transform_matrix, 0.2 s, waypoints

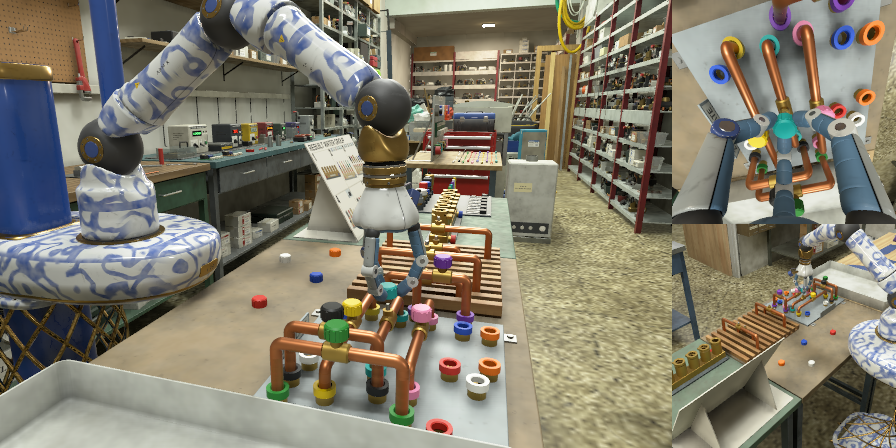R 610 -93 83, 4 0 -100, 71 -70 3, 21, tips 0 -17 146, 17 10 146, -16 10 146. Base. Camera 738 -719 338, -30 92 -24, 95 31 -1
matrix: 0.703 0.710 0.040 0.610 0.711 -0.703 -0.004 -0.093 0.025 0.031 -0.999 0.083; gripper: 0.021; thumb: 0.000 -0.017 0.146; index: 0.017 0.010 0.146; middle: -0.016 0.010 0.146
base: 0.000 0.000 0.000

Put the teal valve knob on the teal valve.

matrix: 0.702 0.711 0.044 0.610 0.711 -0.703 -0.005 -0.093 0.027 0.035 -0.999 0.072; gripper: 0.006; thumb: 0.000 -0.004 0.139; index: -0.001 -0.002 0.136; middle: 0.002 0.000 0.136
